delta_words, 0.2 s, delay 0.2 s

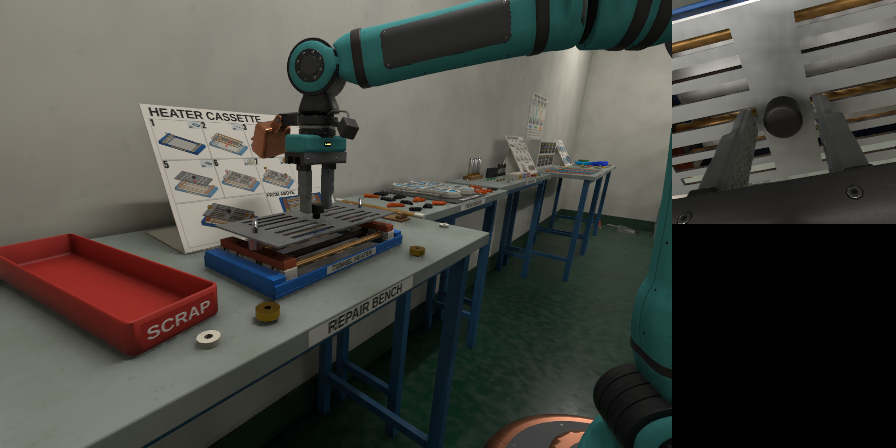R -32 119 599, 1 100 0, -63 0 -77, 44. Camera 217, 1 25 97, 100 -3 0

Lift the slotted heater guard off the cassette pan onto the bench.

R right 1 down 11 tipaway 0
